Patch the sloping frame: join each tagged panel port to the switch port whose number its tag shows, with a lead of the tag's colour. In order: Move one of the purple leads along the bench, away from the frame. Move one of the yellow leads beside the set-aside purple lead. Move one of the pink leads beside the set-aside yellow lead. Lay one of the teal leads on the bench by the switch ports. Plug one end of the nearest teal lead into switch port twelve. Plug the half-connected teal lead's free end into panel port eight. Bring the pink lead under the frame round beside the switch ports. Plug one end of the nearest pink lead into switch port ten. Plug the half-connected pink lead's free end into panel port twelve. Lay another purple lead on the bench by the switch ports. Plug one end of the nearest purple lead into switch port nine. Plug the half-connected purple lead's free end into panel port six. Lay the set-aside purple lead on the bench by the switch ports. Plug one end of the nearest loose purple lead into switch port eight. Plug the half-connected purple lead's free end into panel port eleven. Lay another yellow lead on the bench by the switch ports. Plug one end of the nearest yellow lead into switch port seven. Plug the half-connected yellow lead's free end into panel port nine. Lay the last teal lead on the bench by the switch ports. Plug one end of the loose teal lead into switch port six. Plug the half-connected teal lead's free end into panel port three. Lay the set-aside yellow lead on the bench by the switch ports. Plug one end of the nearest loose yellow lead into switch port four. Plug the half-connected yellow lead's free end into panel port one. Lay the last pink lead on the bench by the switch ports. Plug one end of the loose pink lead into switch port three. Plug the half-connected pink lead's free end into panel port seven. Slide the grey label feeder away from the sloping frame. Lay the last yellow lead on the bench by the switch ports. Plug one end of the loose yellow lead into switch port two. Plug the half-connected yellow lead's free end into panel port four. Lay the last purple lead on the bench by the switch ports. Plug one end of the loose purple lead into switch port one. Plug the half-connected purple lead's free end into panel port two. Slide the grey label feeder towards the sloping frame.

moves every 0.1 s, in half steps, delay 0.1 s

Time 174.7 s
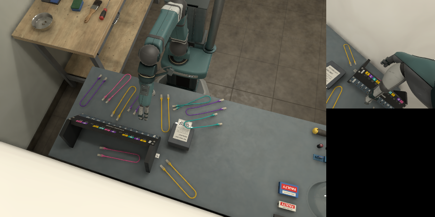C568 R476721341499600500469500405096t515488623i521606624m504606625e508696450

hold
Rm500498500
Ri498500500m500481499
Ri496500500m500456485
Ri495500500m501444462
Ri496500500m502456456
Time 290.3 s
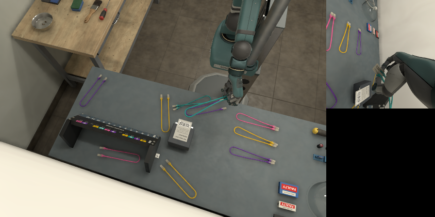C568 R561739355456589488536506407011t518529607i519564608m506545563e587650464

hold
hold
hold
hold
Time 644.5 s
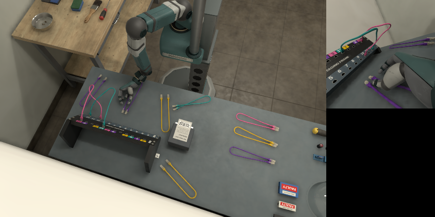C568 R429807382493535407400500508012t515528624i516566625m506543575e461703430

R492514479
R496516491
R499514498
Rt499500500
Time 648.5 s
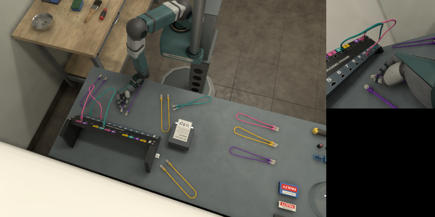C568 R424807378493536407400500508000t515537625i515560626m506545563e461704430

R445488533504512498500
R443490534504512498500i501491497
R446492535504512498500
R449492533504510498500
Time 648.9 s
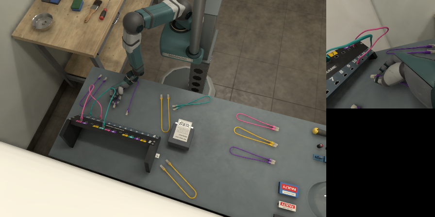C568 R415805384487538409401501515001t515536625i516559626m506545563e458700436

R459492526504508498500
R470494521504506498500
R484496512
R494498505501502502500
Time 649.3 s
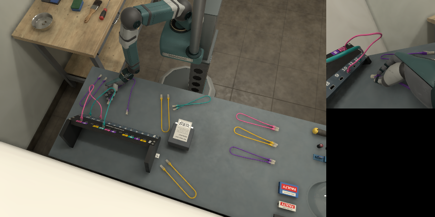C568 R405804390481541411402502522001t515536625i516559626m506545563e455698440

hold
hold
hold
B498500500
B489500500
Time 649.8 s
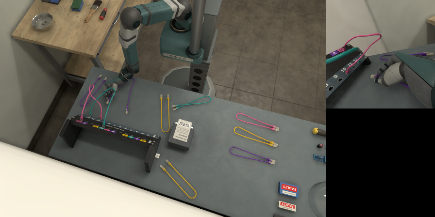C568 R405804390481541411402501522001t515536625i516559626m506545563e455698441

B474500500
R504498498500500500500 B459500499
B448500498
B443500498
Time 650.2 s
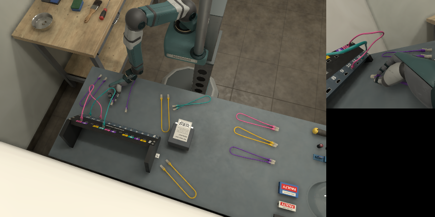C568 R411804388481541411402502522001t515536625i516559626m506545563e464698438

R501500502 B444500498
B452500498
B463500499
B479500499
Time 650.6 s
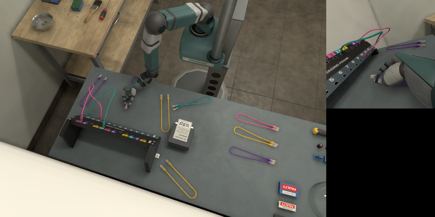C568 R436803381480541411402501522001t515536625i516559626m506545563e485698431

hold
hold
hold
hold
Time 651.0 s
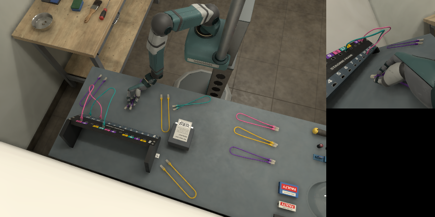C568 R440804380480541411403502522001t515536625i516559626m506545563e490698430

hold
hold
hold
R488500503500502500500
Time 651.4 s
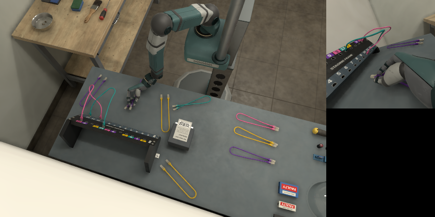C568 R440804379480541411403502522001t515536625i516559626m506545563e490698430

R477500507500504500500
R462500513500506500500
R453500518500508500500
R447500518500508500500
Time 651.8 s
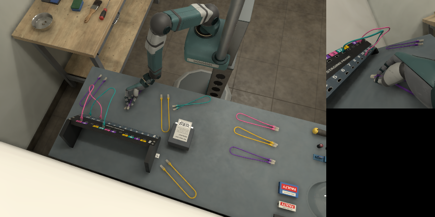C568 R436804381478541411403502525001t515536625i516559626m506545563e489698431

R442500518500508500500
R441500519500510500500
R441498519500510500500
R441500521500508500500
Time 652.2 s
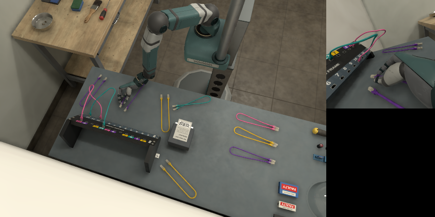C568 R426804383473541413405502530001t515536625i516559626m506545563e486700435

R443500520500508500500
R445500519500508500500
R449500518500508500500
R458500515
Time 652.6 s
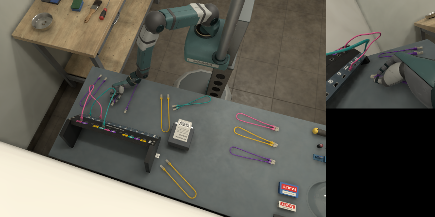C568 R412804387468540414407502536001t515536625i516559626m506545563e483702438

R470498512500504500500
R484500508
hold
R499500503
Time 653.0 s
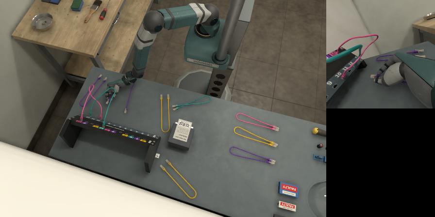C568 R405804389465540415408502539001t515536625i516559626m506545563e481704440

hold
hold
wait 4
B496500500
B485500500
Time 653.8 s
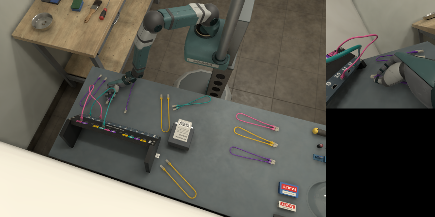C568 R405804390465540415408502539001t515536625i516559626m506545563e481704440

B469500500
R504496500 B454500500
B445500500
B443500500
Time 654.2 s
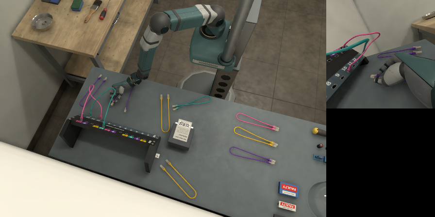C568 R416804386465540415408502539001t515536625i516559626m506545563e492704436

B446500500
B455500501
B469500501
B486500500
